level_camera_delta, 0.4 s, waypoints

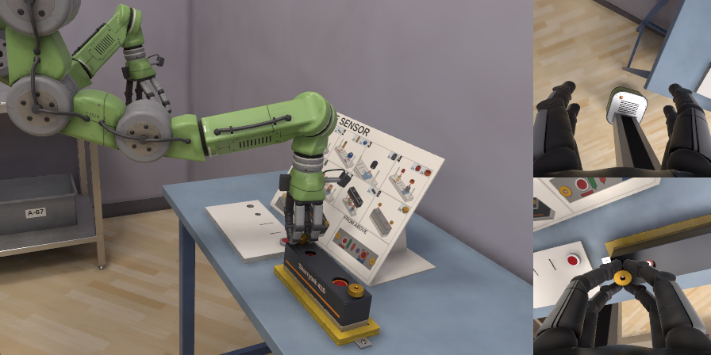R 101 504 936, 0 100 0, 22 0 -98, 1, tips 18 -7 147, 18 9 147, -18 10 148, -18 -8 148. L -324 406 1486, 21 98 0, 70 -15 -70, 126, tips 18 74 147, 18 -74 147, -18 -74 147, -18 74 147. Base. Camera 598, 2 38 93, 100 -6 0

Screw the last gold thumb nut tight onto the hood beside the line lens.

R500501500500595500499t500524486i500467480m500466479r500534478 L500500500 B500500500
